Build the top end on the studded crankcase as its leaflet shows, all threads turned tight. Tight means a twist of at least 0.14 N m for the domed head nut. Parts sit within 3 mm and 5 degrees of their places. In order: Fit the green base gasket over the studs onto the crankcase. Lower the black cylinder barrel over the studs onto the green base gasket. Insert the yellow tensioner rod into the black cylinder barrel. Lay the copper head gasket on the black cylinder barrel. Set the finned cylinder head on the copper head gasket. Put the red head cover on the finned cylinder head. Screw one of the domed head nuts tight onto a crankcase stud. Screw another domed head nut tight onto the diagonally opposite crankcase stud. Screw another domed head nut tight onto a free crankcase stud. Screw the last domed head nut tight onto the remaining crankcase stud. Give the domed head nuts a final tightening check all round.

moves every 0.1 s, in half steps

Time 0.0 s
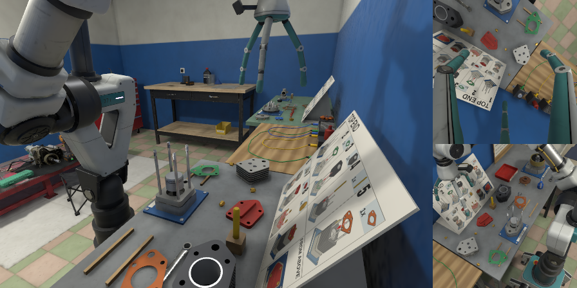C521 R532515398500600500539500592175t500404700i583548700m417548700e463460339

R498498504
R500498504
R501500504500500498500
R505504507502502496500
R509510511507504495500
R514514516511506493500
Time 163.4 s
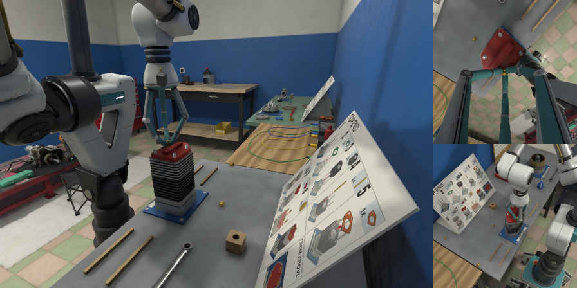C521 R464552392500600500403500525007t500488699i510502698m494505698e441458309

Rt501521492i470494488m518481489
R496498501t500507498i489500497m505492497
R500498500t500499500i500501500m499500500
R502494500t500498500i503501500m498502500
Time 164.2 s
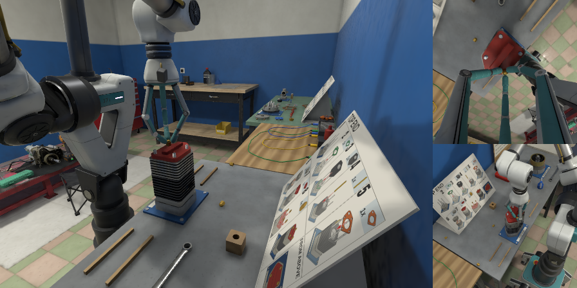C521 R465549392500600500403500526013t500486699i512503698m491507698e440458308

R500466504i500502501m498500501
R498476504i500502501m498500501
Rt500499501i500503501
hold
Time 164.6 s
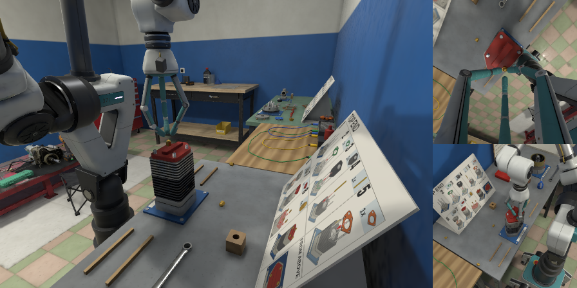C521 R465544392500600500403500526015t500486699i513506699m488507699e439457308

hold
hold
Ri501500500
hold
R500500502
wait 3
R506494513500488500500t500495499i504503500m495503500
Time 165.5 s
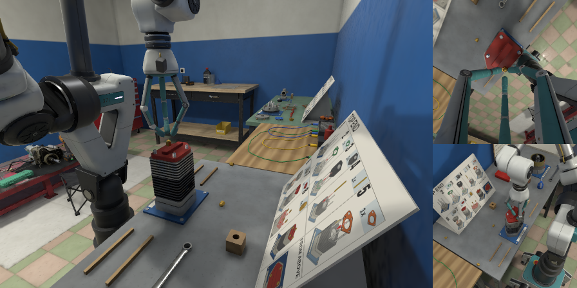C521 R465544392500600500403500526016t500485700i513507699m488507699e439457308

R519492526500472500500e524504517
R537492547498448500500t500495500i504503500
R553496565498426500500m498501500
R563504576500412500500
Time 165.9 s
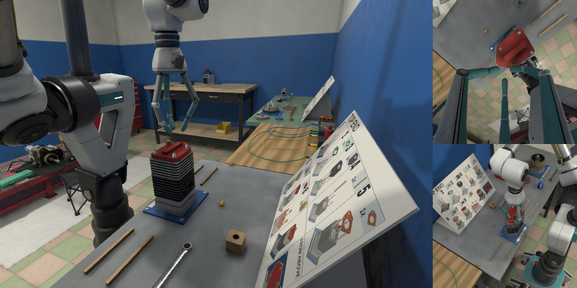C521 R471543398500600500400500498028t500479699i518510699m483510699e447458315

R565514580500408500500
R558524572502408500500e582548554
R549532562502410498500
R544544556502410498500
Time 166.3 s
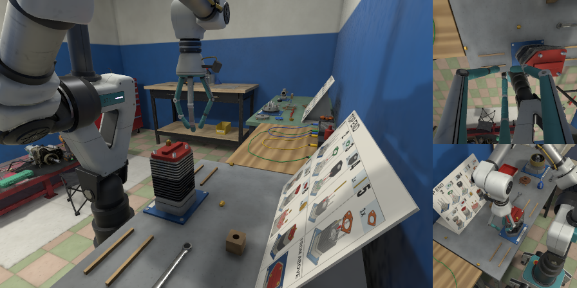C521 R482547412499600500418499443028t500479700i518510699m482510699e463467325

R542554553500408498500
R544562554500408498500
R546564556500408498500
R546564556502408500500e552566551
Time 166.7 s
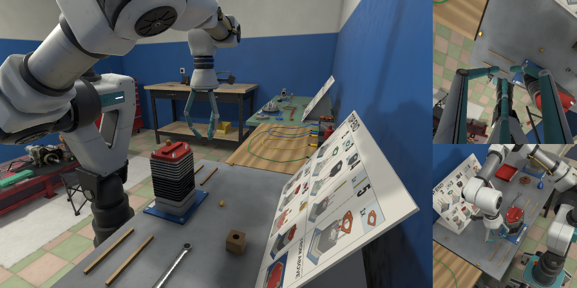C521 R490558421499600500463499407028t500479700i518511699m482510699e476479334

R546564556500406500500
R546564556500406498500
R545564558502408498500
R546564556502408498500
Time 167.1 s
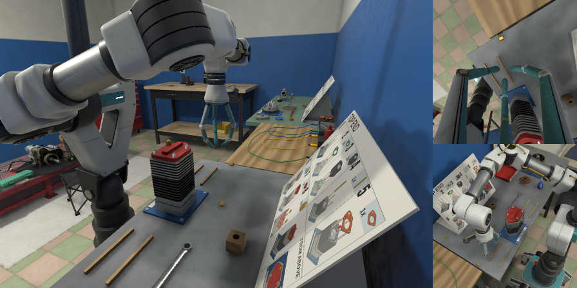C521 R499570431499600500521500402028t500479700i518511699m482510699e484491344

R544566556502408498500
R544564556500408498500
R542562553500412498500
R535552545500426498500
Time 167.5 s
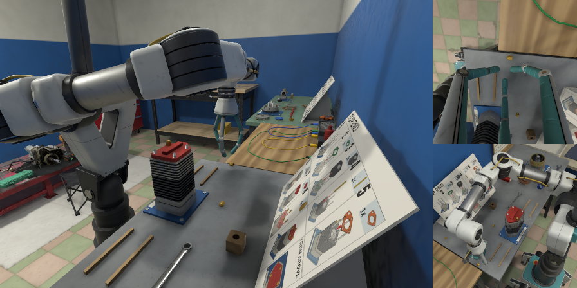C521 R507582441499600500571500429028t500479700i518511699m482510699e489502355

R526538533500444498500
R514520518500468498500
R505506509
hold
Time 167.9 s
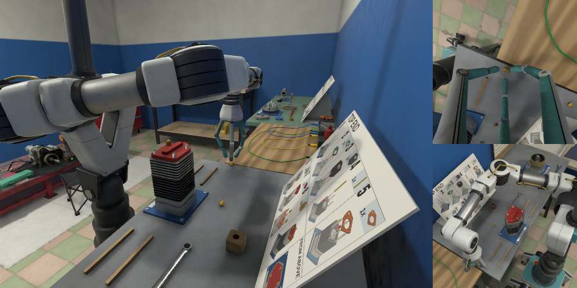C521 R511588445500600499586500450028t500479700i518511699m482510699e490507359

hold
hold
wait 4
R496498500
hold
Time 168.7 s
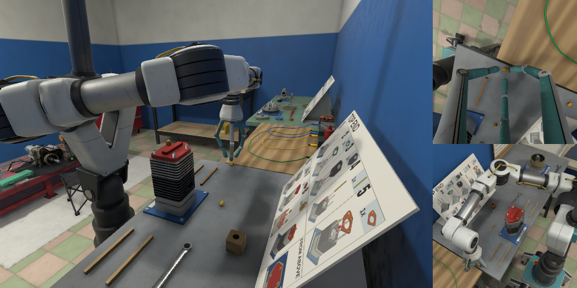C521 R511587445500600500586500449028t500479700i518511699m482510699e490507359

hold
hold
R492510503500494500500
R485522504500488500500
R485528504500488500500
